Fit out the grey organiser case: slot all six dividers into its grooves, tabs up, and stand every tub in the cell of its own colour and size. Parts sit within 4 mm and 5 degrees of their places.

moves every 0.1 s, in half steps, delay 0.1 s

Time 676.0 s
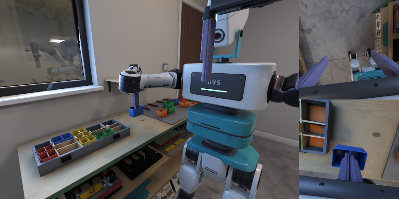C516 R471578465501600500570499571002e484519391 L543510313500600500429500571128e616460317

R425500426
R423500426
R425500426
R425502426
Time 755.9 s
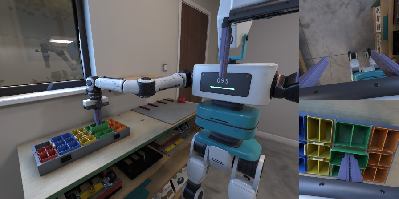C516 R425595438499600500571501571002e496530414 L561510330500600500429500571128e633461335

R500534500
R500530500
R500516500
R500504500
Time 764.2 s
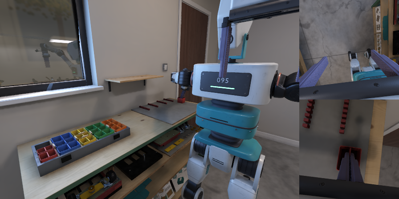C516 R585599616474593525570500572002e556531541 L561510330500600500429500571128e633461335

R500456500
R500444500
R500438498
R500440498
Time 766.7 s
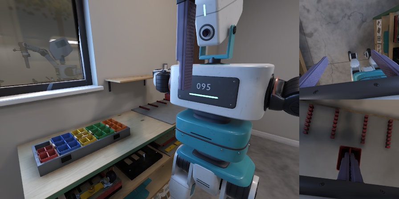C516 R547580581474593524569500573002e518523505 L528510294500600500428500569128e600461300

hold
hold
hold
R498500498
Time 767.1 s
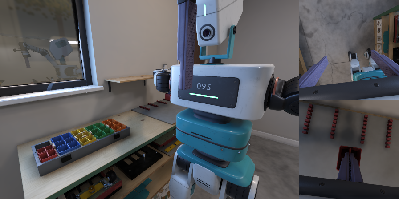C516 R547580580474593525569500573002e518523505 L527510294500600500428500569128e600461300

R487500487
R473498473
R452498455
R436498439
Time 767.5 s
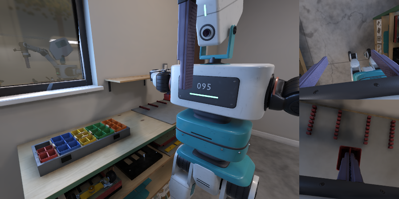C516 R541580575474593525569499573002e507524504 L527510294500600500428500569128e600461300

R427498428
R426496424
R424496424
R424498424
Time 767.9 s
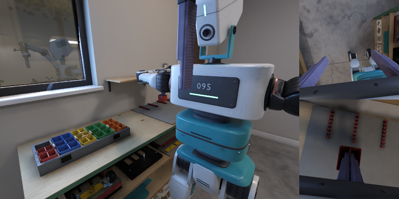C516 R523579556474593526569499572002e483525495 L527510294500600500428500569128e600461300

R424498424
R424498424
R424498424
R423498426498500502500
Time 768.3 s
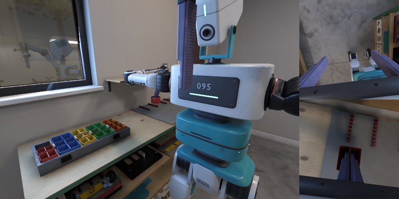C516 R506578540474593526569499572002e464524481 L527510294500600500428500569128e600461300

R425498426
R426498424
R424498424498500500500e442506403
R423498426
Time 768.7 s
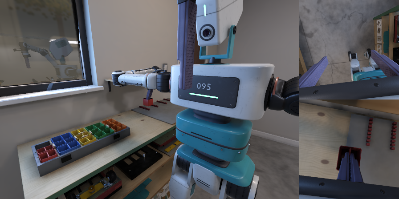C516 R491578525474593526569500572002e450524461 L527510294500600500428500569128e600461300

R423498426
R425498426
R425498426
R423498426
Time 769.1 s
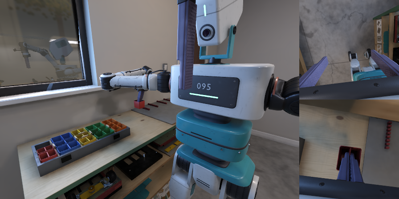C516 R474578509474593525569500572002e443525435 L527510294500600500428500569128e600461300

R423498426
R426500424
R426500424e523520380
R423498426e532520387
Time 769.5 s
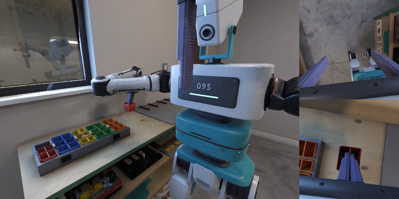C516 R455577490474593525569500572002e445528407 L527510294500600500428500569128e600461300

R423498426e539518396
R423500426498500502500
R425500426
R423498426
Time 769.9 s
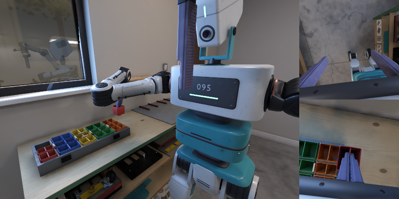C516 R441577475474593525569500572002e455532386 L527510294500600500428500569128e600461300

R425500426
R425500426
R423500426500502502500
R423500426
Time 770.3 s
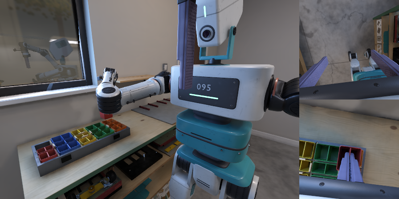C516 R422577457474593525570500571002e465534373 L527510294500600500428500569128e600461300

R425502426
R425502426
R423500426
R423500426
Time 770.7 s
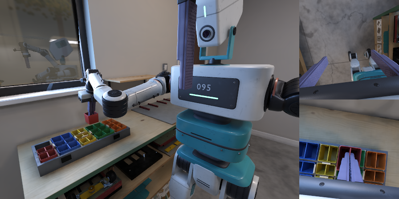C516 R407578442474593525570500571002e470535369 L527510294500600500428500569128e600461300

R423500426
R425502426e498492502
R425502426e491490507
R423500426e485488512
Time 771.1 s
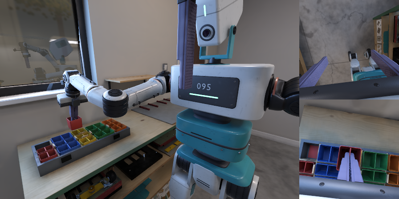C516 R388578423474593526570500571002e469534370 L527511294500600500428500569128e600460300

R423500428e474488521
R423500428e473486525
R427504430e466486533
R432506437e464482538
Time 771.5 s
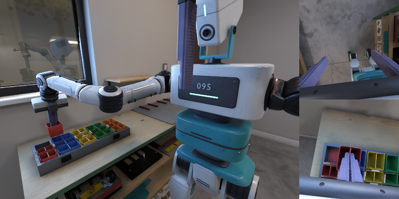C516 R372579407474593526570500571002e463531375 L527511294500600500428500569128e600461300

R452516457
R474524477
R489518493
R496504500
